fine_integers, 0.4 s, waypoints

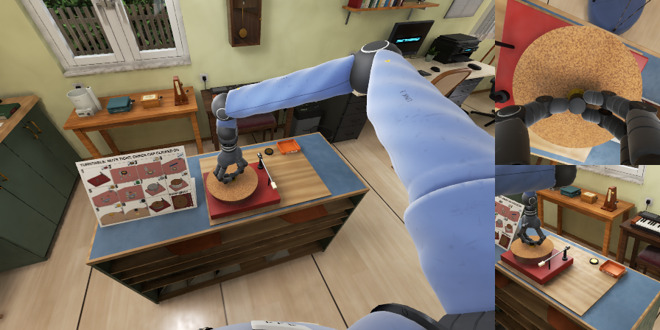R 742 -11 986, 0 0 -100, -45 89 0, 20, tips 0 -24 158, 15 18 160, -15 17 160. Base. Head -7 46. Camera 138 -13 1687, 69 -8 -72, -12 -99 0
74164,-1056,98566,-7241,30568,-78,1975,0,-2449,15820,1517,1808,16033,-1517,1744,15982,0,0,0,-1178,7991

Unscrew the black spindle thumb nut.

74143,-1186,98546,-18849,25139,-70,538,0,-1762,15506,1517,1008,15704,-1517,971,15663,4,2,-1,-1175,7992
